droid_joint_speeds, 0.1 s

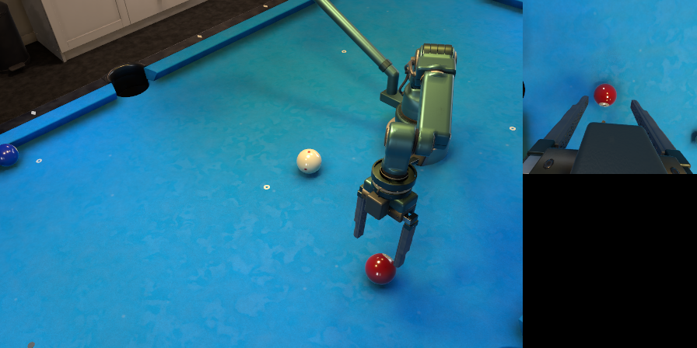R joints -34 48 54 -4 73 35, 359 176 90, 9 -1 -100, 0 -100 1, 80. Camera 850 514 815, -44 -59 -68, -75 65 -8

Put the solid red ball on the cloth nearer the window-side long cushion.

[-0.03, 0.00, 0.02, 0.00, -0.03, 0.03, 0.00]
